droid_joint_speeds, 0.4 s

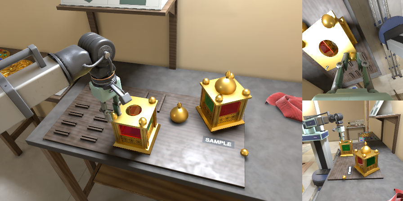R joints -62 95 80 80 0 -95 89, 342 546 174, 0 0 -100, -46 -89 0, 24. Torso joints 662. Camera 628 131 659, -26 70 -67, 95 30 -6

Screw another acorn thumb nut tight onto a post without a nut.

[0.00, 0.00, 0.001, 0.001, 0.00, 0.00, 2.10, 0.86, 0.000]
